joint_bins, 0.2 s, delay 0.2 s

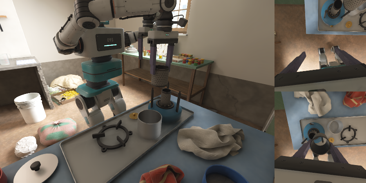R joints 114 6 -104 54 -64 96 -113, 552 -53 258, -1 -1 -100, -36 -93 1, 77. L joints 112 37 -80 113 116 -103 82, 350 127 278, 0 0 -100, 0 -100 0, 128. Torso joints 333. Camera 834 -571 422, -57 70 -43, 78 63 0

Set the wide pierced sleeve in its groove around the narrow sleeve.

124 116 128 110 127 130 123 133 128 128 128 128 128 128 128 255 128
